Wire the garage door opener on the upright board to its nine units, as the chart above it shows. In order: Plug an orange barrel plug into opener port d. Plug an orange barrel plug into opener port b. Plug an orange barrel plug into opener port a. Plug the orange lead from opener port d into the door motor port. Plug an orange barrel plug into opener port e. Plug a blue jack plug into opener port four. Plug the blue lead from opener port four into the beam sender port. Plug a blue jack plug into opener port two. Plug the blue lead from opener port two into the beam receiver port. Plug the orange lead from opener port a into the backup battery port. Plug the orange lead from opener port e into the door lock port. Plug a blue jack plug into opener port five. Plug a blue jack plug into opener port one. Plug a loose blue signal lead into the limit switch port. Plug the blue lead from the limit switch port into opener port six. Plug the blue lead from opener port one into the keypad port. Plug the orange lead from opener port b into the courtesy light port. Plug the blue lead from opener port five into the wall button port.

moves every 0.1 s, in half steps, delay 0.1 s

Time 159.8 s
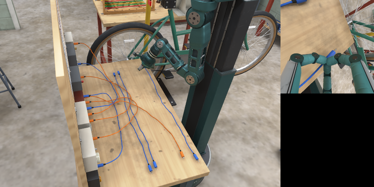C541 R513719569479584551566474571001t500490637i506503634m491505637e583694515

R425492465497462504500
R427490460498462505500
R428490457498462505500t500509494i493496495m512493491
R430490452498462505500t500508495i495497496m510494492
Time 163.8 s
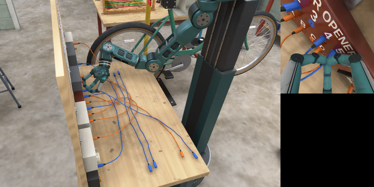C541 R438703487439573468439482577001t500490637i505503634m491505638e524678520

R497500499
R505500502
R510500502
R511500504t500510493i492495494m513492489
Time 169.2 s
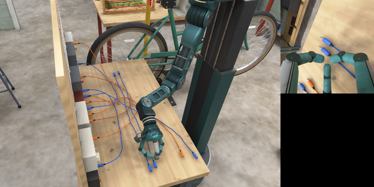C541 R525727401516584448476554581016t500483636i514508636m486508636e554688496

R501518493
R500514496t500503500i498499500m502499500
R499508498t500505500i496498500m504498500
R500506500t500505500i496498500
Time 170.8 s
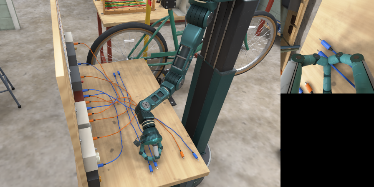C541 R524729399516584448475554580002t500493633i509505636m491505636e553687494

R495466513t500504498i489493491m511494491
R495476509i488493491m512493491
R499488503t500505497i487493490m512493490
R500496500i487492489m513493490
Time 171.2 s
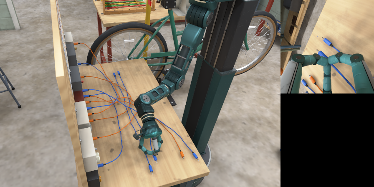C541 R524722402516584448475554580001t500494633i509505636m491505636e553688496

Rt500506497
hold
R501498502498500501500i486492489m513492489
R497492504492506502500
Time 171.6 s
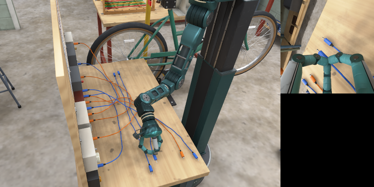C541 R524721402517584448475554580001t500494633i509505637m491505637e553687496

R493486508484512503500
R487486515478518506500m514492489
R483486519474522506500t500506496
R478486524474526506500
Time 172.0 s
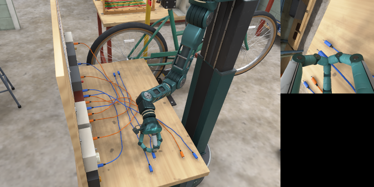C541 R522719404510578439480562576001t500494634i509505637m491505637e557690501

R475486526476528505500
R471486527478530506500
R469486528480532505500i485492488
R466484532482532504500
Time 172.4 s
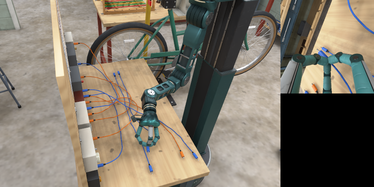C541 R516715409492566425492575566001t500494634i509505637m491505637e565693511

R465484533482534504500
R462484532484536503500m514492488
R458486533487536502500
R457486536489536501500
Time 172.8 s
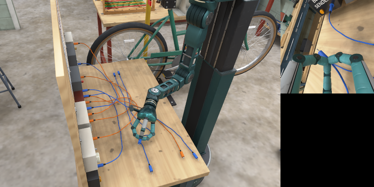C541 R507711416471555422506583556001t500494634i509505637m491505637e571694518

R456484537491536500500
R453484536493536499500
R451484537495538498500
R449484538498538496500
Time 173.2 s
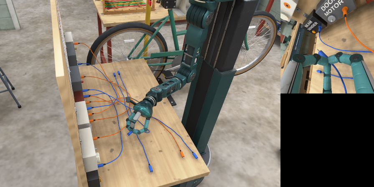C541 R496708424451550429521586546001t500494634i509505637m491505637e574694520

R448482539497538495500
R445482538501538493500
R445484538502536490500
R446484535505534487500
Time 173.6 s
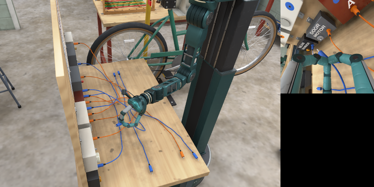C541 R484705433434551445536586537001t500494634i509505637m491505637e573694519

R444484536504534485500
R442486532505534482500
R441488530507532479500
R444490527510526475500
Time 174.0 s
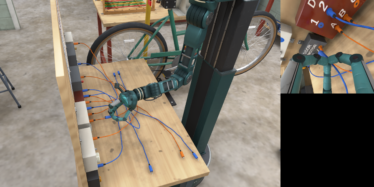C541 R471702441430561464555579527001t500494634i509505637m491505637e567694513

R448494521509522473500
R457498512509516478500
R468500507507508483500
R484498503505504491500
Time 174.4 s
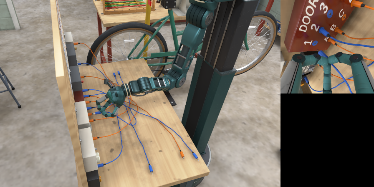C541 R460701445438575480572566522001t500494634i509505637m491505637e555690503

R496498500
hold
hold
R492500497499500503500
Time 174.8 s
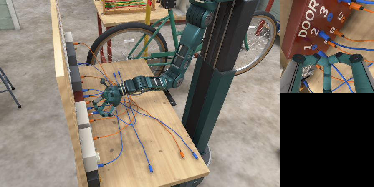C541 R458701446440578483575562522001t500494634i509505637m491505637e552689501

R484502494
R486504494
R490504494
R495506494
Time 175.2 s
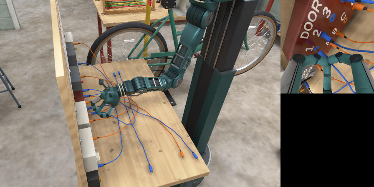C541 R456702445440578482574563522001t500494634i509505637m491505637e551688500

R495506494
R493506495
R489502496
R483498497
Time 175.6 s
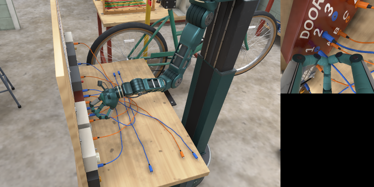C541 R455703443439578482574563522001t500494634i509505637m491505637e550688499

R478496495
R475498494
R472498493
R475498494499498503500
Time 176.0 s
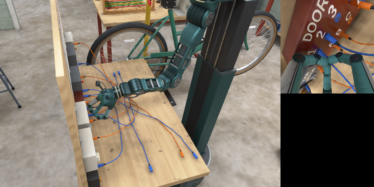C541 R452703443440578482575563522001t500495633i509505637m491505637e548687498

hold
R490500498
R498500501
R505500502
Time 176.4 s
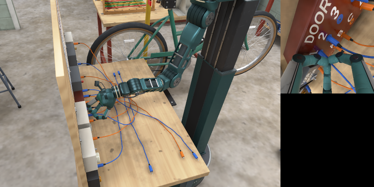C541 R451703443439577482574563523001t500495633i509505637m491505637e548687498

R511500504
hold
R508500503t500507496
hold
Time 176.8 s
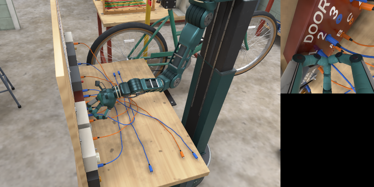C541 R452703443439577481574564522000t500494634i508505638m491505638e549687499

hold
Rm514492488
Rt500503497i490494491m510494491
Rt500495500i499499496m501499496
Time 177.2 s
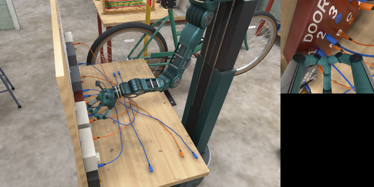C541 R452703443439577482574564522000t500495634i508505638m491505638e549687499

Rt500490502i505503499m495503499
Rt500490502i506504499m494503499
Rt500494502m494503501
Rm498501501
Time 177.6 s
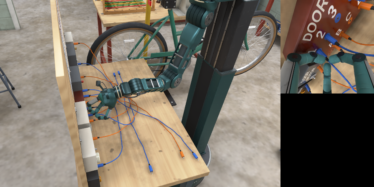C541 R453703443439577482574564523013t500485636i513507636m487507636e549687499

hold
hold
hold
R503498501
R507496501
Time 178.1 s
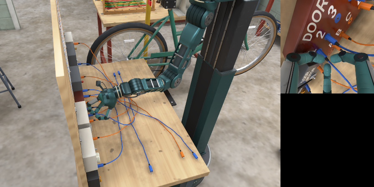C541 R453703443439577482574564523016t500484637i515508636m486508637e549687499

R514494502
R526490499499500503500
R537490493497496508500
R548496488494488516500
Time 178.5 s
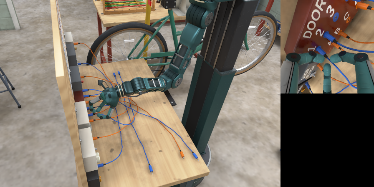C541 R456701443438576481573564522016t500484637i515508636m486508637e551688500

R552498484491482522500
R554502478490478525500
R553506477492474524500
R552508475493472521500
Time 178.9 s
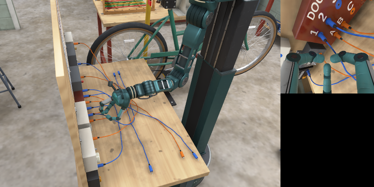C541 R467700440431565469560576526016t500484637i515508636m486508637e562692508

R551510473493470519500
R552512470496468515500
R551514469498468514500
R548514470499466512500
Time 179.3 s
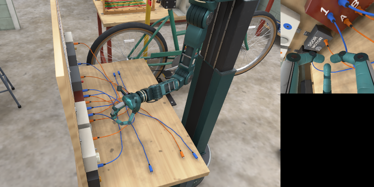C541 R479702433431553451541584534016t500484637i515508636m486508637e570694516

R548516470500464509500
R545514469502464508500
R544518468504464505500
R542518468505466502500
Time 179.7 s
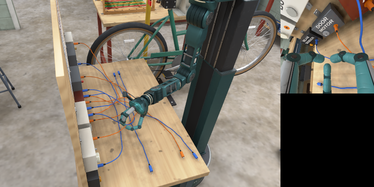C541 R490705426442548434524587543016t500484637i515508636m486508637e573694519

R541516469507466501500
R539518470509464500500
R537518471511464499500
R534516470511466499500
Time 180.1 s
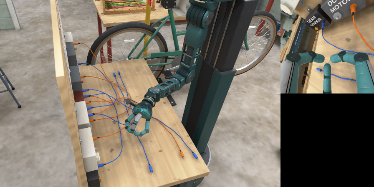C541 R500709419460551424510585552016t500484637i515508636m486508637e572694518

R533516471513468498500
R531516472516468497500
R529518473518468496500
R525518474518470496500
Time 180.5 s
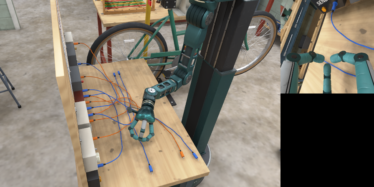C541 R508713413480560422496579561016t500484637i515508636m486508637e567694514

R524518475520470495500
R522516476523472493500
R521516479523474493500
R517518481524476490500
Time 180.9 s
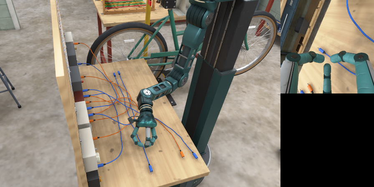C541 R514717407499572430484569571016t500484637i515508636m486508637e559691506

R513518480524478490500
R508518485521482492500
R506518488515488495500
R504510494508494498500
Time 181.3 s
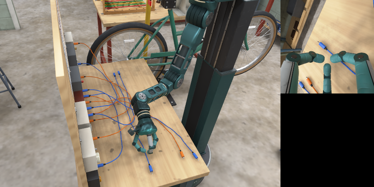C541 R518722404514582445476557578016t500484637i515508636m486508637e551687497

hold
R500498500500500500500
hold
R501502497
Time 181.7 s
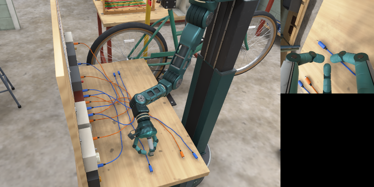C541 R518723403516584448474554580016t500484637i515508636m486508637e550686495

R503508483500502500500
R506514466500504500500
R507520463
R505522469500504500500
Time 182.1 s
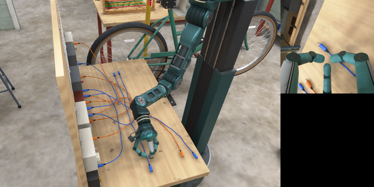C541 R519725399516584448475554580016t500484637i515508636m486508637e549685493

R504522476
R502520486500502500500
R500516491
R500514496t500503500i498499501m503498500
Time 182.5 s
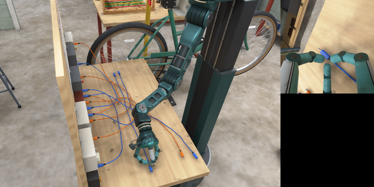C541 R520730394515584448477554581016t500484637i515508636m486508637e549684489

R502510499t500506500i496498501m505497500
R500506500i496498500
R500504500t500505500i495497500m505497500
R501506502t500499500i495497500m501500499
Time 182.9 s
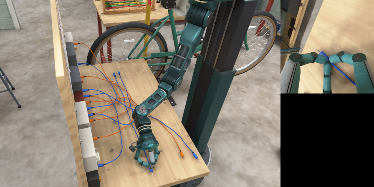C541 R520732393515584448477554581008t500488637i512507637m489506637e548683488

Rt500500499i499499499m502499498
R500508500t500503498i495497495m506497495
hold
hold
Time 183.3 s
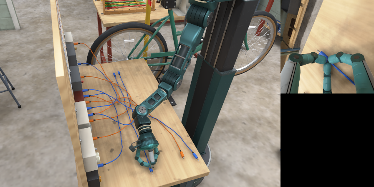C541 R520732393515584447477555581007t500488636i510506637m490506637e548683488

R501500502
R499494503
R498484505i494497495
R497474508i493496494m507496495
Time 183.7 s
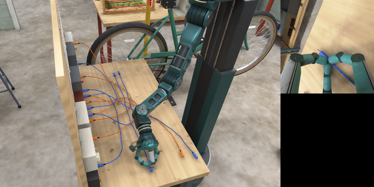C541 R520732394515584448477554581005t500490635i510506637m490506637e548683489

R497466512t500502499i493496494
R496460515t500504498m508495494
R497466512t500504497i492495494m509495493
R497476508t500505497
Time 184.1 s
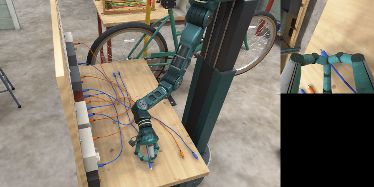C541 R519725396515584448477554581004t500491635i510506637m491505637e549685491

R498488505i490494493m510494492
hold
hold
hold
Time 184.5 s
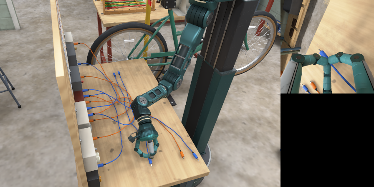C541 R519721397515584448477554581001t500493634i509505636m491505637e549685492

hold
Rt500503499
R496492506500504504500
R490478516499508512500
R482464531500512518500
